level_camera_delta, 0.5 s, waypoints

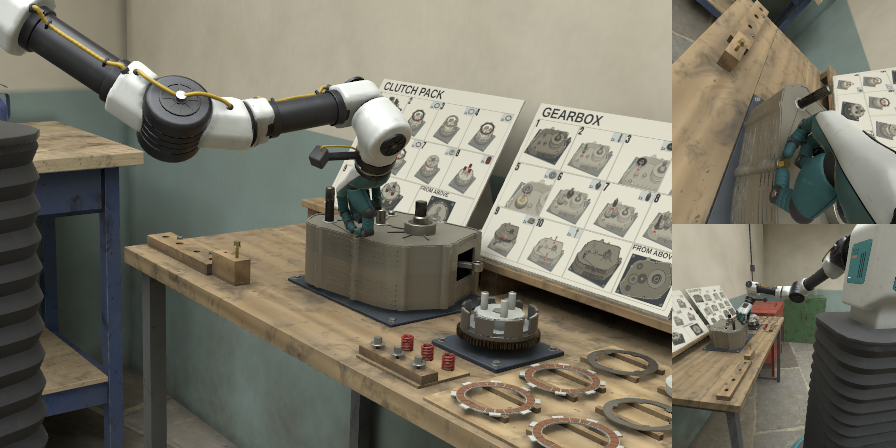R 51 415 1656, 15 99 6, -39 0 92, 5, tips 17 33 106, 18 62 108, 7 43 74, -10 40 66, -21 39 59. Base. Camera 534, 1 23 97, 100 -3 0

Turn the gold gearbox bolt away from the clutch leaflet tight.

R501499500499514501495t502509497i502489496m500500498r500500498l500500499 B500500500
